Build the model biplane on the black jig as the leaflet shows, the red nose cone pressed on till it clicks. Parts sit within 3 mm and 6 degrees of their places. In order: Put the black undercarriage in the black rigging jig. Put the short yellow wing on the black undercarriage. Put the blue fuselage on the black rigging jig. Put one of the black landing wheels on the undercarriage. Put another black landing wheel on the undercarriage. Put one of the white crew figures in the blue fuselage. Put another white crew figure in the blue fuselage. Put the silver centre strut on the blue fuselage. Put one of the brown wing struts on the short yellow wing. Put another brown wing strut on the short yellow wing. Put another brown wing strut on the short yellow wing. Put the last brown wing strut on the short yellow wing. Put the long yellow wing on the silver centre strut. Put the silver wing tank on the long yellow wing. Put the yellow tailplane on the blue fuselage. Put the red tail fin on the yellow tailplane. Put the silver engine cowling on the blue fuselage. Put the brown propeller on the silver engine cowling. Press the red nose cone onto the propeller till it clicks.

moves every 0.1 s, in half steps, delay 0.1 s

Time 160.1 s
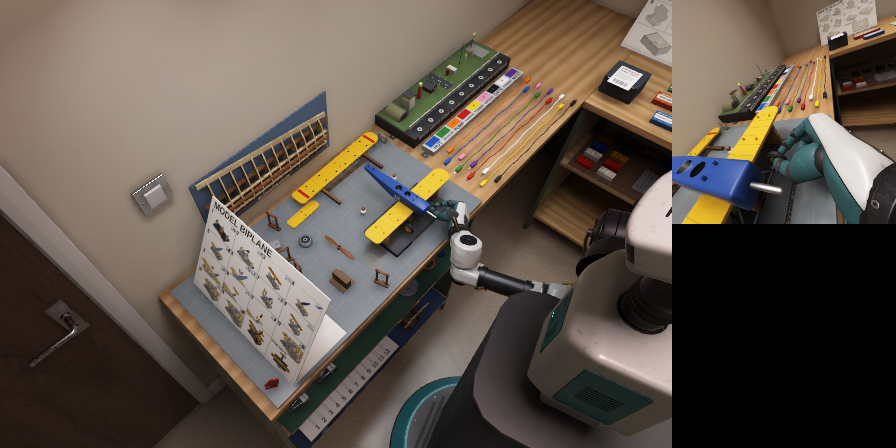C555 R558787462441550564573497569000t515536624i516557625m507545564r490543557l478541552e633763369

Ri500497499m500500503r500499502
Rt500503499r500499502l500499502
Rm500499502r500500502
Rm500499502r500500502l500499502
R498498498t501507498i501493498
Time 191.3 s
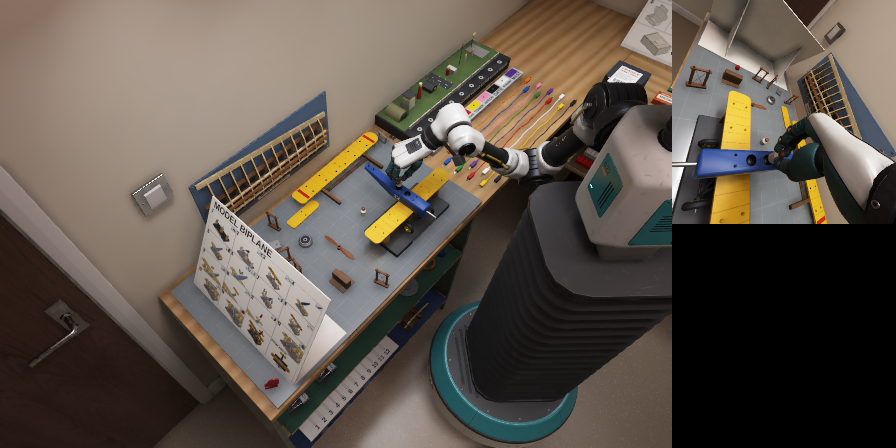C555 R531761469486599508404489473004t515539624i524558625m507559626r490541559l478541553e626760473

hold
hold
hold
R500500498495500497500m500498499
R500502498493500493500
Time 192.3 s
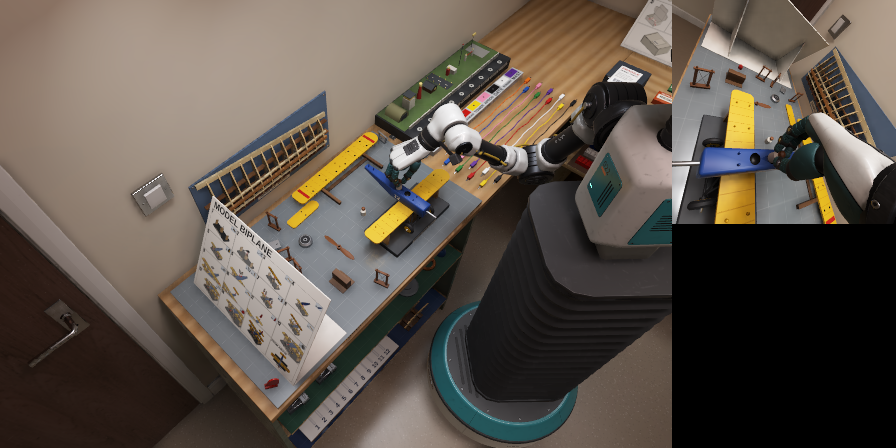C555 R531763469490599503404491473004t516539625i524558625m506557624r490541559l478541553e626760476

R502504498
R500502498
hold
hold
Rt499505498i499496499m500499500
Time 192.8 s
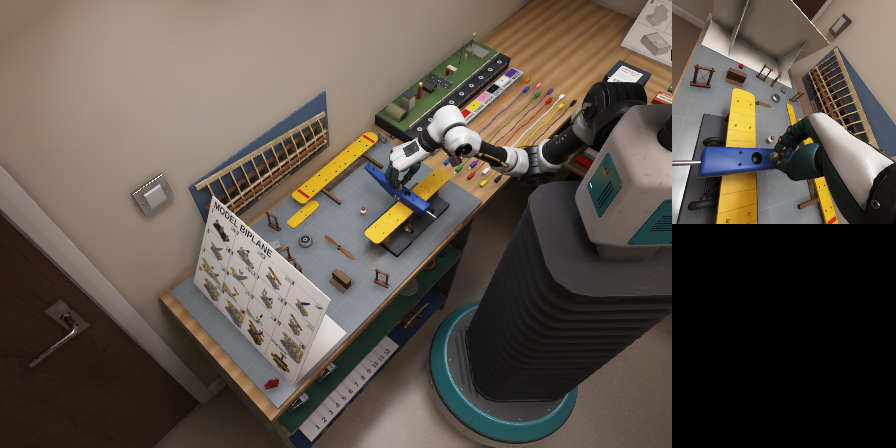C555 R531764469490599503404491473004t516539625i524558625m506557624r490541559l478541553e627760475

hold
hold
R502504498
R502512498
R502512498
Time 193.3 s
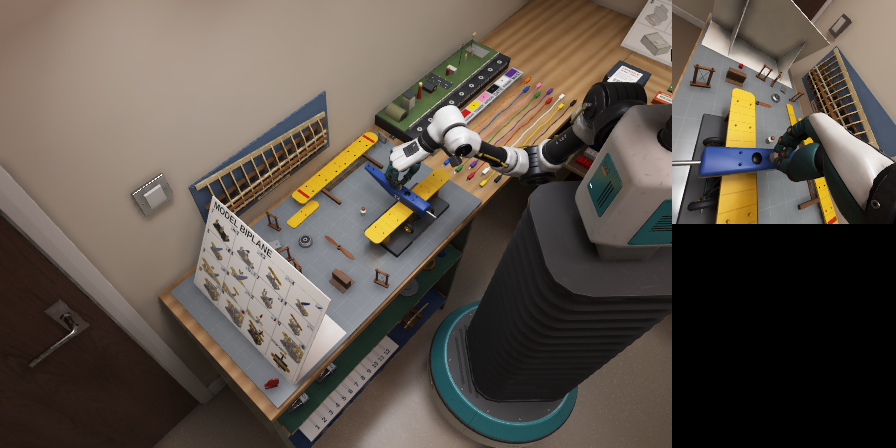C555 R531766469490599503404491473004t515539624i524557625m506557625r490541559l478541553e627760475

R499506496
hold
hold
R502500498t502506498
hold
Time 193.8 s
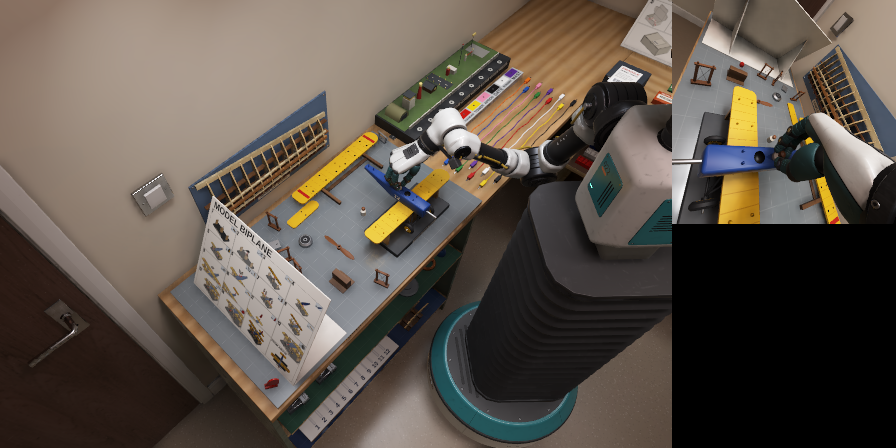C555 R531767469490599503404491473004t514538624i523557625m506558625r490541559l478541553e628760475

Ri499496498m501497499l501500499
Rt501503499i500498499m500499500
Rt499500500i500500501m499500500l500500501
Rt499498500i500502500m499502500l500500501
Rt500496500i500504500m500505500
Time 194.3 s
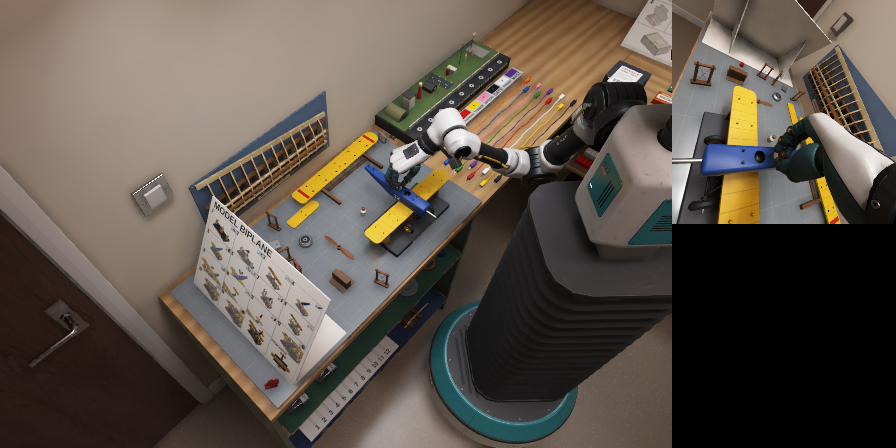C555 R531767469490599503404491473005t514538624i524558626m505558625r490541558l478541554e628760475

Rt500495500i500505499
Rm500502500
Rt500497500i500502500r500500502l500499501
Rm500499500
R500494498t500498500
R500490498t500498500
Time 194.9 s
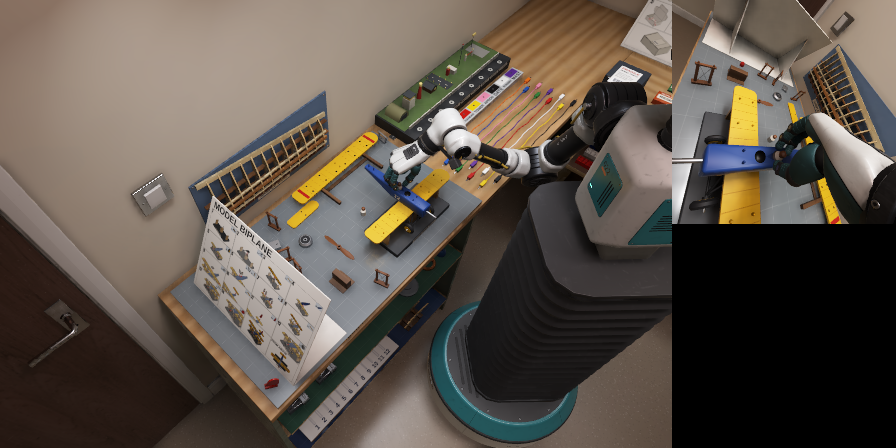C555 R531767469490599503404491473014t514533624i524563625m505561625r490541560l478540554e628760475

R500480498r500499501l501500501
R499470496t501500500m501501500r500500502l501499502
R499466496r500500502l501499504
R500470498r500500502l501499503
R500478498r500500502l500500502
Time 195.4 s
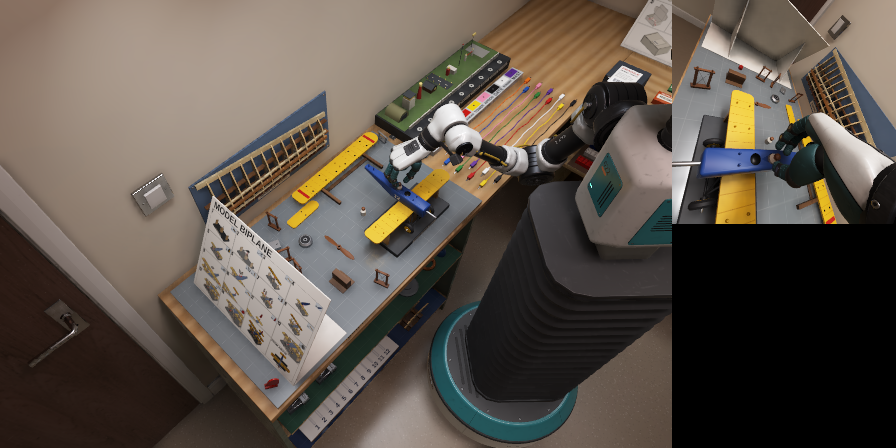C555 R531762469490599503404491473016t515531624i524563625m506562625r490541562l479539557e625759476

R500488498r500500502l500500502
Rr500500502
hold
Rr500499501
R500496498t500495500i500504500m500505500r500499501
R491490498500498500500
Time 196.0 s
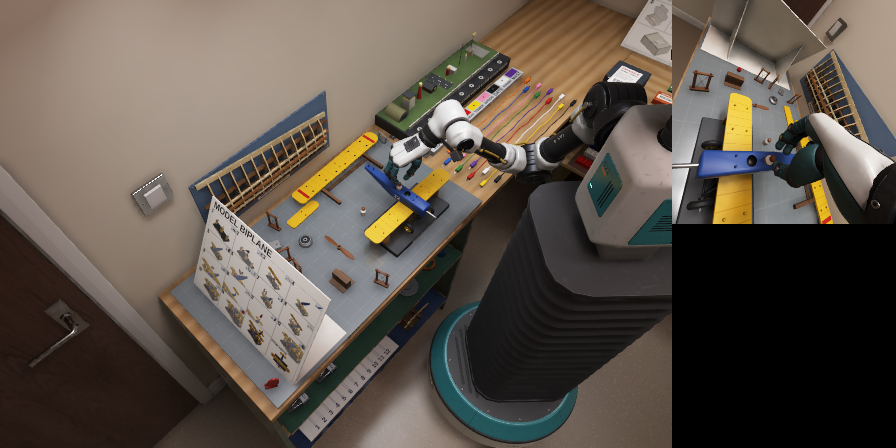C555 R531760469490599503404491473017t515531624i524563625m506563625r490540566l478539560e624759477

R481484495500496498500m500504501
R462480495499494496500
R448480493499492494500
R436490494501488492500
R430504495499486492500
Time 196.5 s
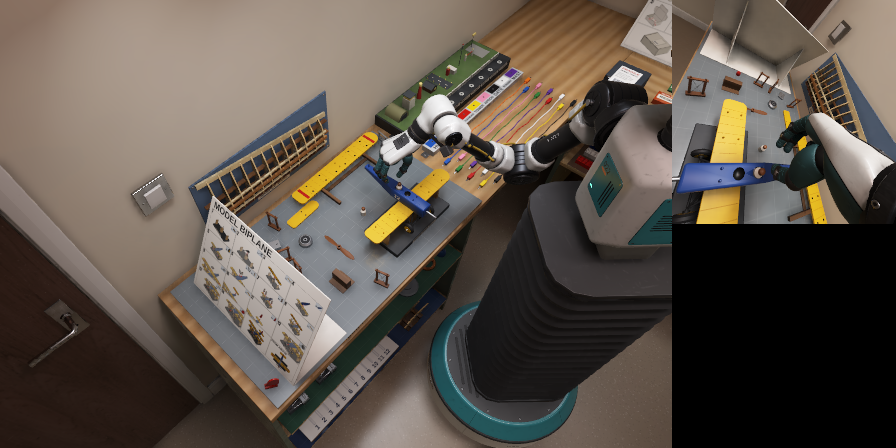C555 R522757468494600502406495468025t515527624i524566625m506567626r490540566l478539560e611756473

R434530494499488492500
R440552497499488494500
R454574494499490496500
R467584496498492498500
R479586496498494498500
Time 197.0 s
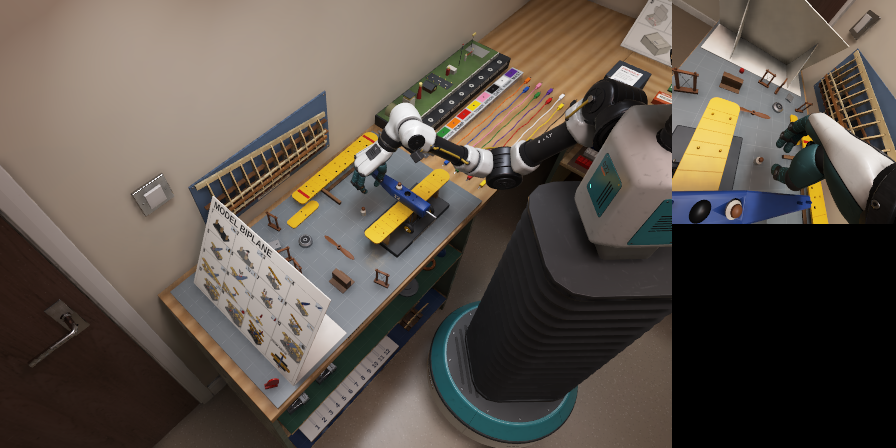C555 R508771467499600500409500459025t515527624i524566625m506567626r490540566l478539560e602754468

R484576499
R489560498500498500500
R493542497
R498526498
R500512498
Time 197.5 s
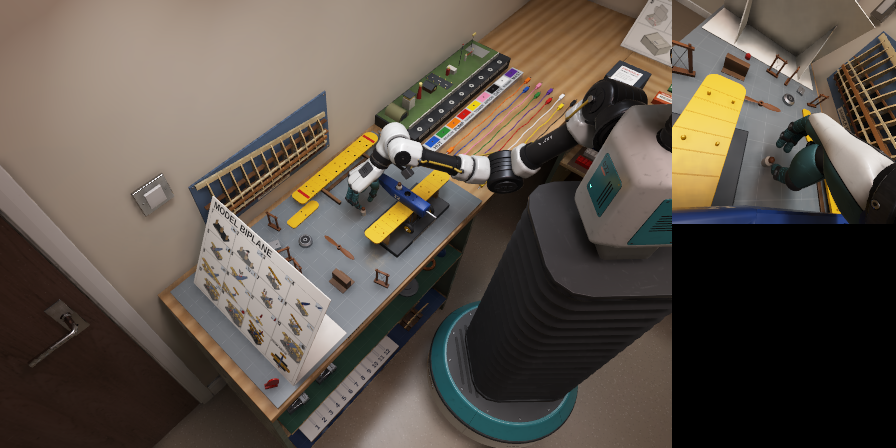C555 R505785467500600500410500457025t515527624i524566625m506567626r490540566l478539560e602754466

hold
R504498497
hold
hold
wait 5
R504504499500498500500
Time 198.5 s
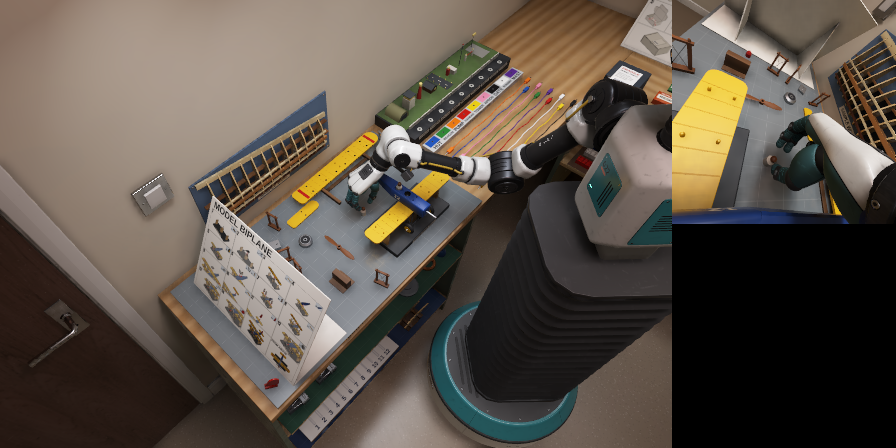C555 R505786467500600500410500457025t515527624i524566625m506567626r490540566l478539560e602755465

R504514499
R504524499
R502526498
R502524498
R502518498
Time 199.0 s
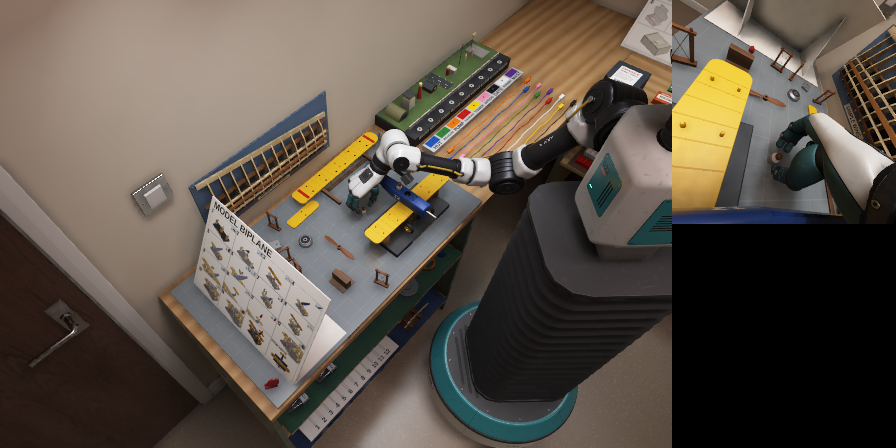C555 R505792467500600500410500456025t515527624i524566625m506567626r490540566l478539560e603755465

hold
hold
hold
R502498498t500505500i500495500m500494500
hold
Ri500495500m500494499
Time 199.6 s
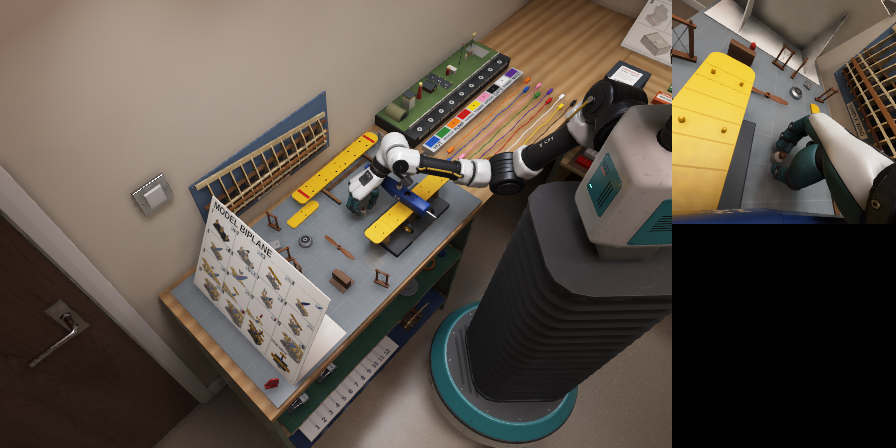C555 R505793467500600500410500456018t515530624i524563625m506563626r490540566l478539560e603755465

Rt500504500i500495500m500494499
Rt500503500i500495500m500494500
Rt500504500i500495500
Rt500504500i500495500m500495500
Rt500499500i500495500m500499500
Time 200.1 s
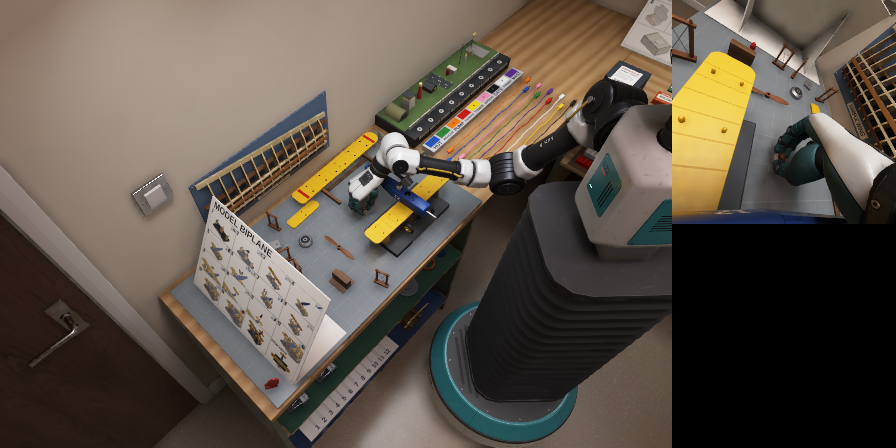C555 R505793467500600500410500456007t515534624i524556626m507556626r490540566l478539560e603755465

Ri500494500
Rt500504499i499499499m500497498
Rt500509498i499498499m499495498r500500498l501500498
Rt500507499i499501499m500497499r500500497l501500497
Ri500499499m500496498
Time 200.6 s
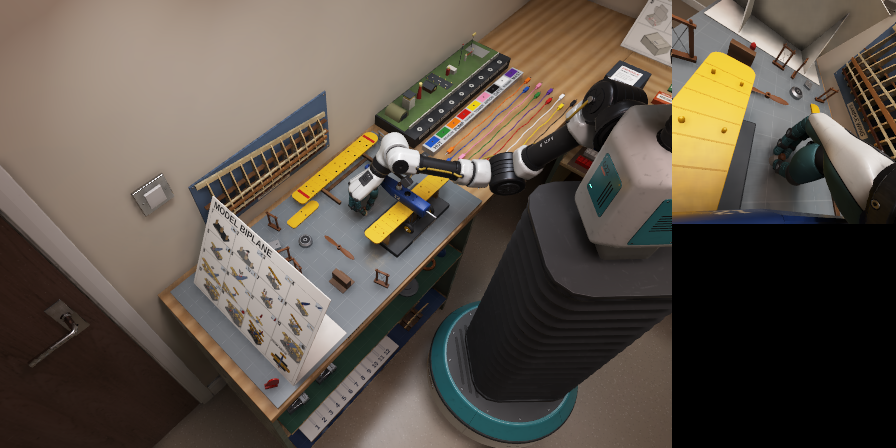C555 R505793467500600500410500456005t515535624i523553625m506556626r490540564l479539558e603755465

Rm500495498r500500497l500500497
Rt500505498r500500497
Rl500500498
hold
Rr500501498l500501498
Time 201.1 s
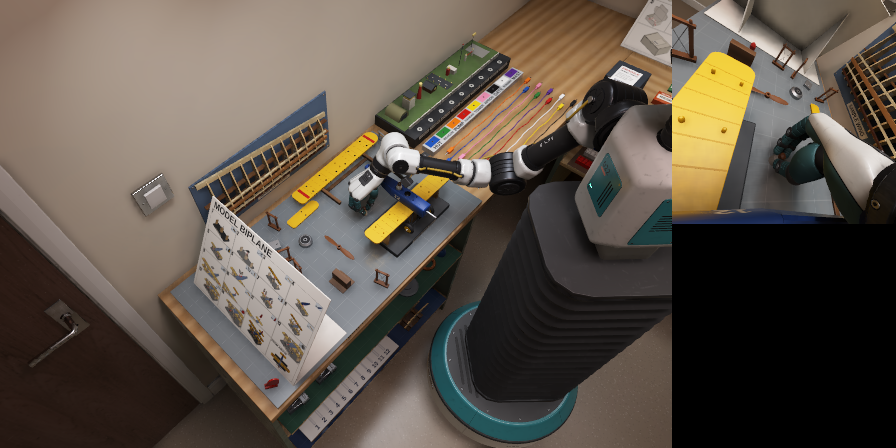C555 R505793467500600500410500456005t515535624i524553625m507556626r490540561l479539555e603755465

hold
hold
R502494500
R502490500
R502478498
R504466497
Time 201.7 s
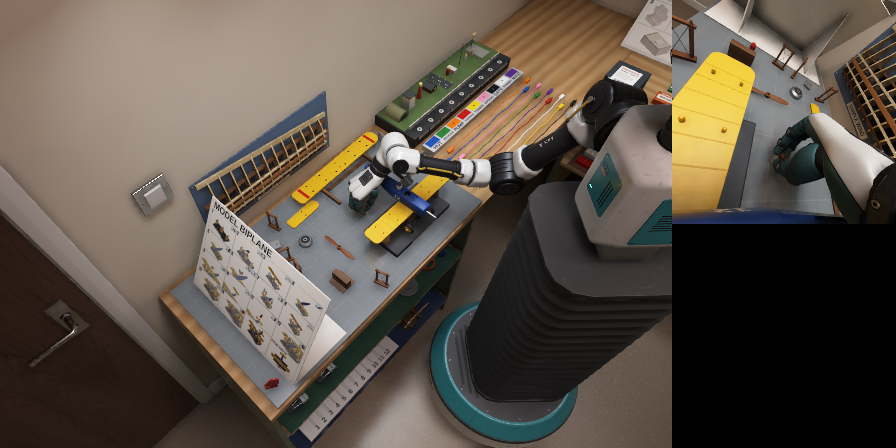C555 R505793467500600500410500456005t515535624i524553625m507556626r490541559l478540553e603755465

R508448497502498500500
R511432496500496502500
R515410495500494502500m499494497r500501499l500501500
R522400496501494504500
R527390493501492504500
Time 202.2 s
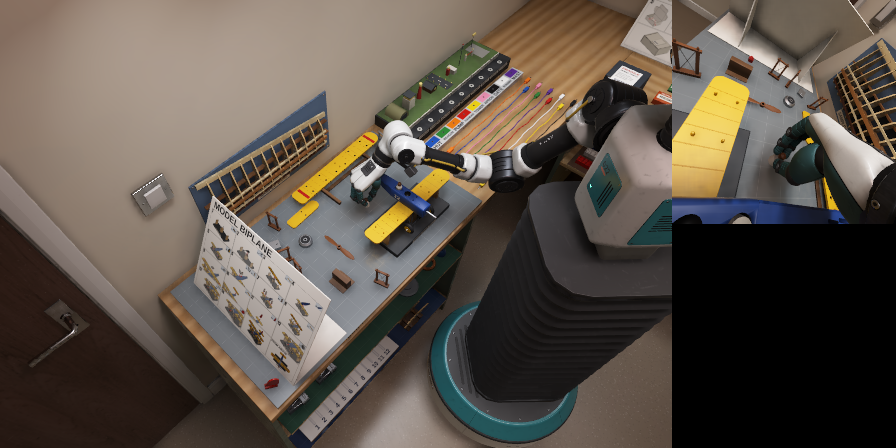C555 R508777467499600500411499454004t515535624i524553625m506556626r490541559l478541553e603754468

R535390493501490504500t500506499l501500499
R547400491499486506500t500507498m500494496r499501499
R559418489499482508500t500508498l500501498
R573448489499478508500m500494497r500501498
R581474487502474510500t500507498
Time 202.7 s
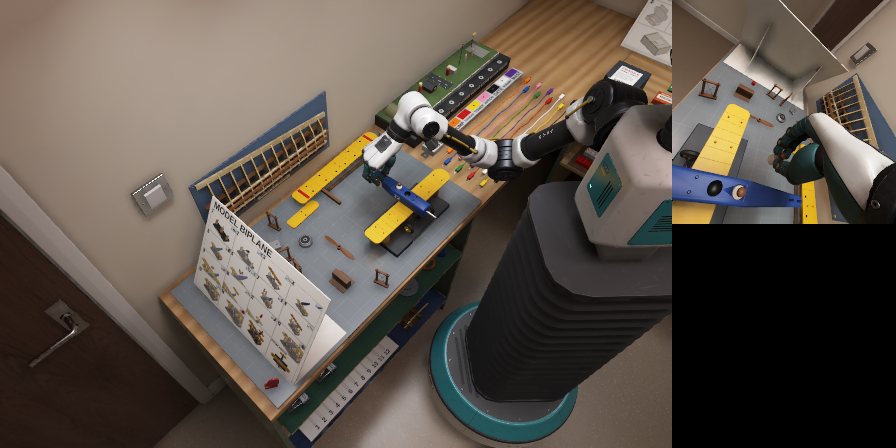C555 R518755465493600500417494444004t515536624i524553625m506556625r490542557l478542552e607752480

R583504487502474510500
R575522486500476510500
R559532487499482508500
R539530491499488506500
R521524492
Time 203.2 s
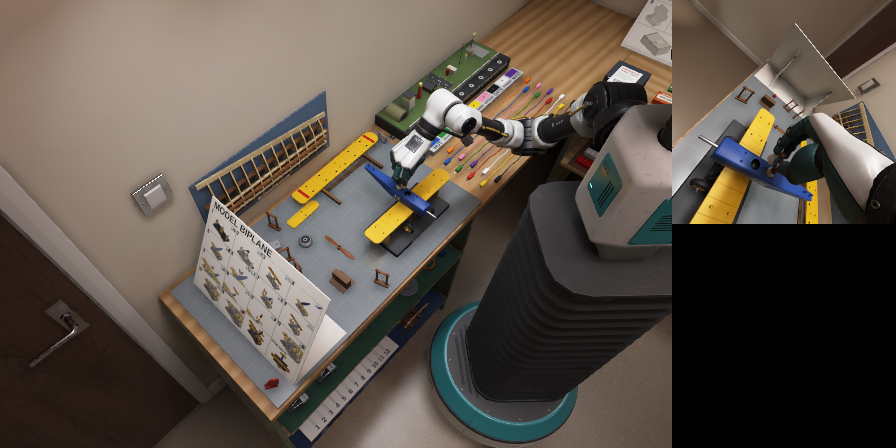C555 R535757463484599500430489430004t515536624i524554625m506555626r490543556l478542551e628750496

R507516495
hold
R498502498
hold
hold
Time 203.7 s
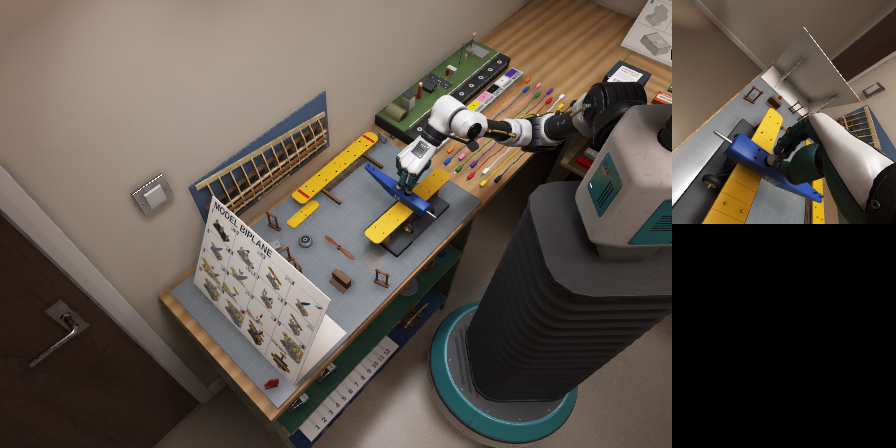C555 R537761463484599499431488429004t515536624i524554625m506555626r490543556l478542551e630750496

hold
hold
Rt499507498m499493496
R497498496
hold
hold
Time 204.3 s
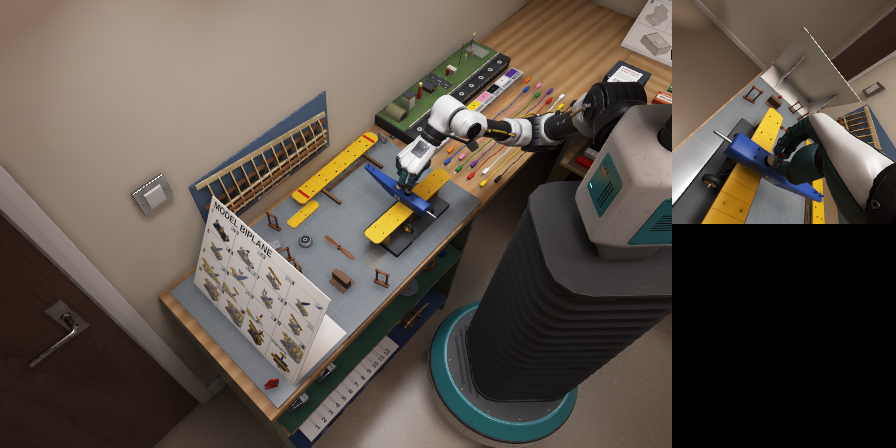C555 R537761463484599499431488429004t515536624i524554625m505555625r490543556l478542551e630750496

R499498496
hold
hold
R502500498500500502500
R503504495501500504500
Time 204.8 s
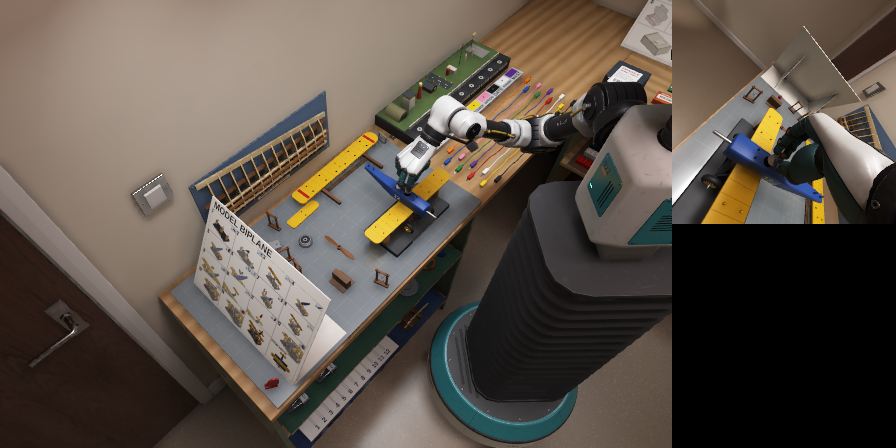C555 R537761463484599499431488429004t515536624i524554625m505555625r490543556l478542551e630750496

R504508497
R501512496
R500510498
R499508496
R500504498
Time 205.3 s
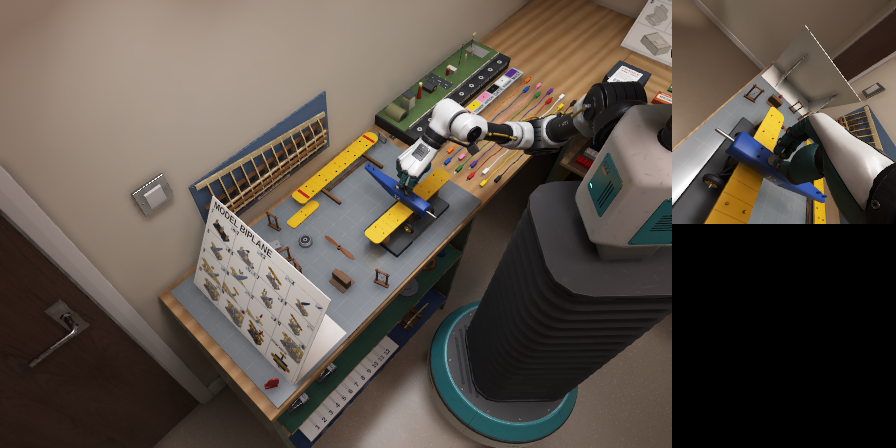C555 R537763463482598499431487429004t515536624i524554625m505555625r490543556l478542551e632751495

R499504496
hold
hold
hold
R500506498
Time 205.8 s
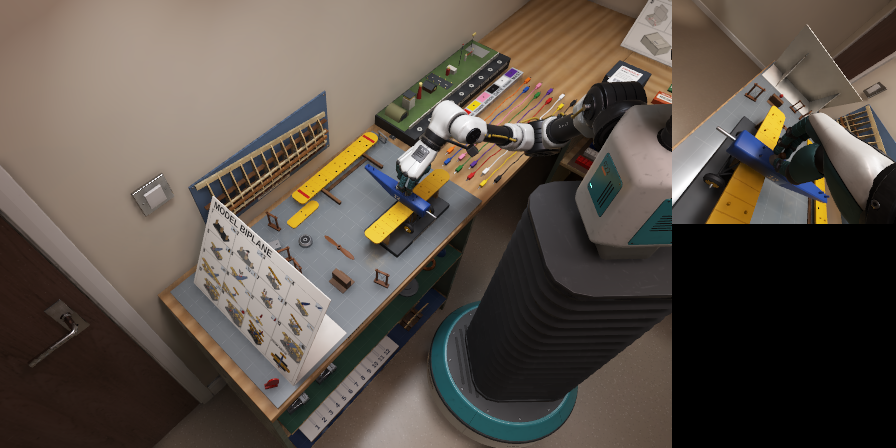C555 R537764463482598499431487429004t515536624i524554625m505555625r490543556l478542551e632752494

R500512498
R502514498
hold
R500502498
hold
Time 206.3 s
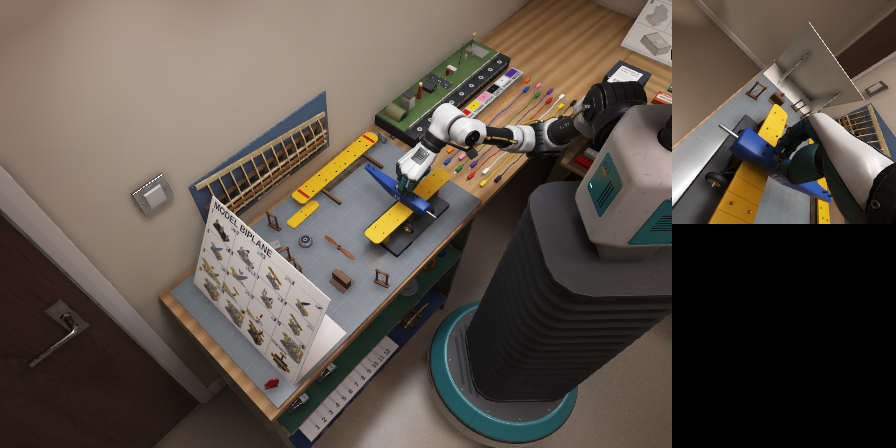C555 R537767463482598499431487429003t515536624i524554625m505555625r490543556l478542551e633752493

hold
hold
Rt499504499m500496499
Rt501500500i500499500m500499500
Rt500498500i500502500m500502500
Rt500496500i500505500m500505500
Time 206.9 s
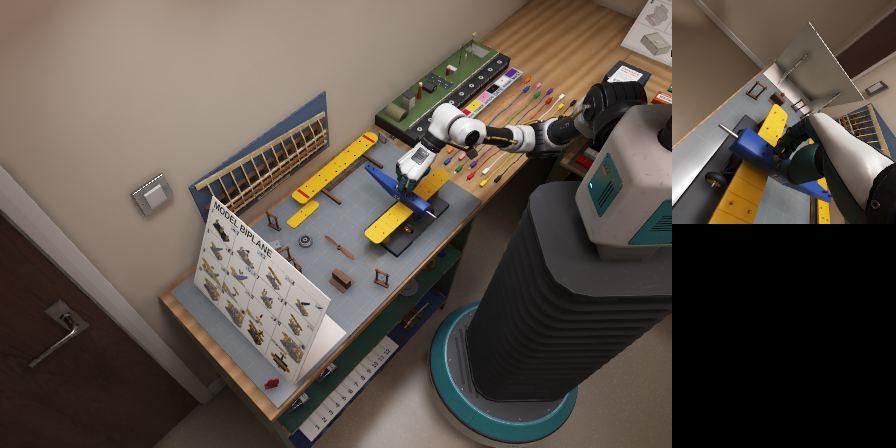C555 R537767463482598499431487429005t515535624i524554625m505556626r490543556l478542551e633752493

Rt500495500i500505500
hold
Rt500496500
hold
R501496496t500497501
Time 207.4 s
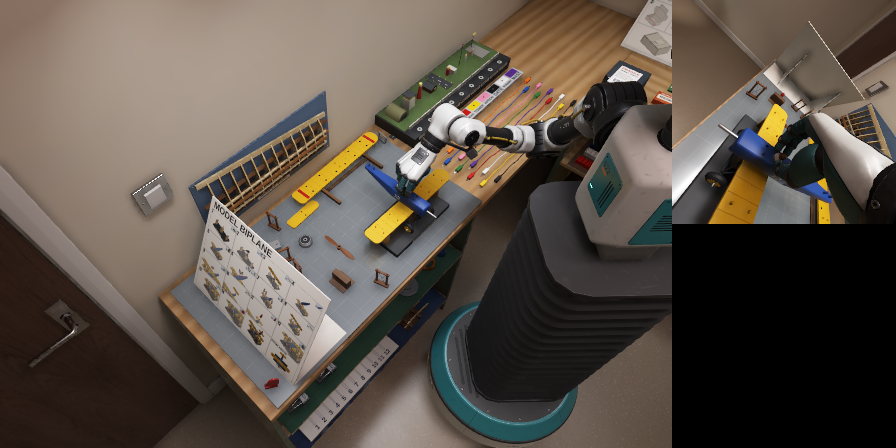C555 R537767463482598499431487429014t515530624i524559625m505560626r490543556l478542551e633752493

R499490496t500501500i500503500m500502499r500499502l501498502
R499480496r500498506l500499503
R500470498t500502500m501502500r500499505l501498505
R500466498r500499503l500499503
R500470498r500500502l501498503
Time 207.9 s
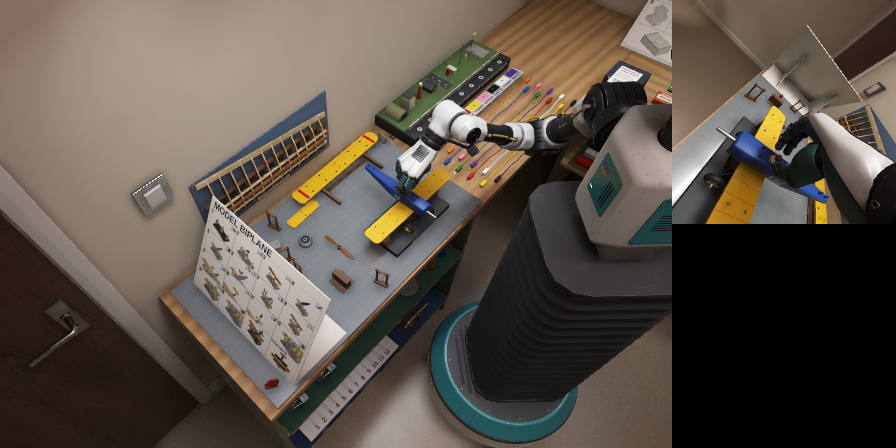C555 R537762463482598499431487429016t515531624i524562625m506562625r490541561l479540556e632750495

R499478496i500501500r500500502l501499503
Rr500500502
Rr500500502l500500502
Rr500500502
hold
R498498500t500497500i500502500m500502500r500499502
R495496507
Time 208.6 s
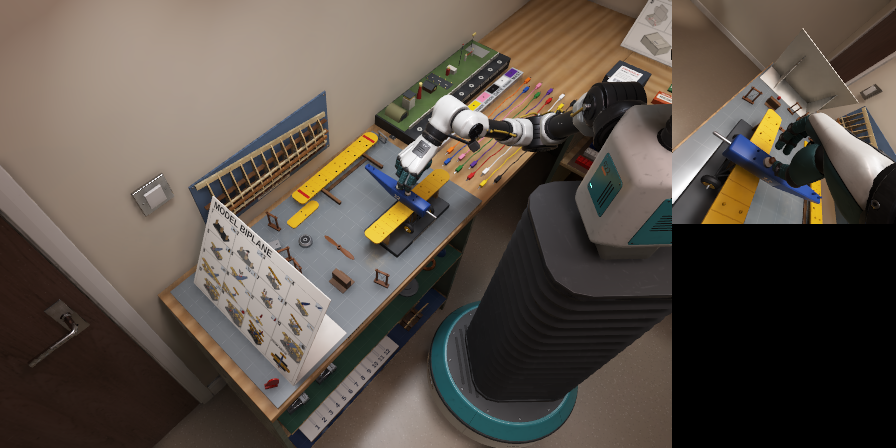C555 R537760463482598499431487429016t515531624i524563625m506563625r490541565l479539559e631749497

R489492520502498498500m500502500
R480486536504498497500
R471482554505500495500l500500501
R464478572507500495500
R461476587509500492500
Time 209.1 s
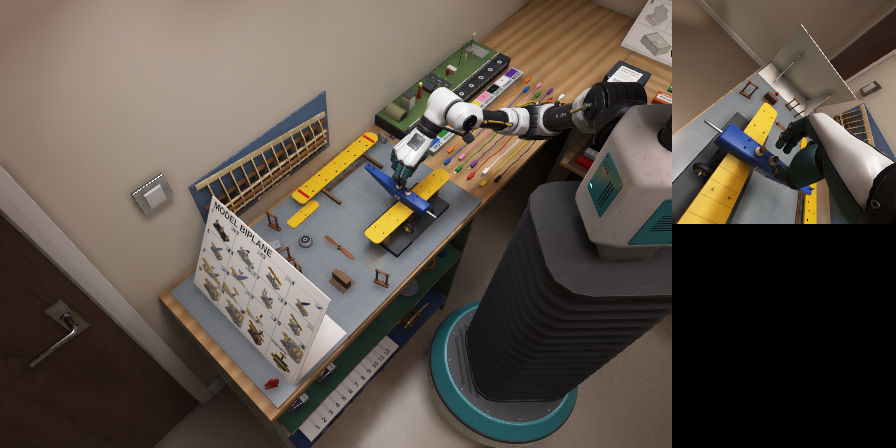C555 R533758471485599502431490428021t515529624i524564625m506565625r490540566l479539559e626741506

R463476596509500492500
R466482602507502495500
R473486605505504495500
R477492608506504497500
R483498609506504497500
